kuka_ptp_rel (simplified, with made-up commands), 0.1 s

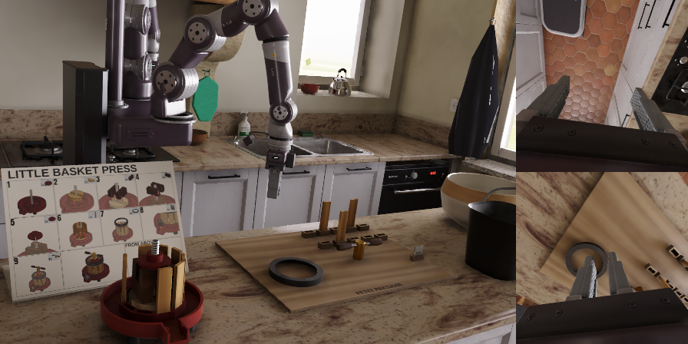R joints 50 31 18 117 -3 14 -6, 264 -436 205, -2 0 -100, 65 76 -1, 22. L joints 60 -9 30 120 0 40 -60, 190 415 355, 0 0 -100, 0 100 0, 94. Torso joints 998. Base. Camera -498 -1582 623, 51 82 -26, 86 -50 10

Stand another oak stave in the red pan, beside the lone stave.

R: PTP_REL {A1 -3.58, A2 1.47, A3 -0.61, A4 -2.32, A5 -0.26, A6 1.48, A7 0.56}
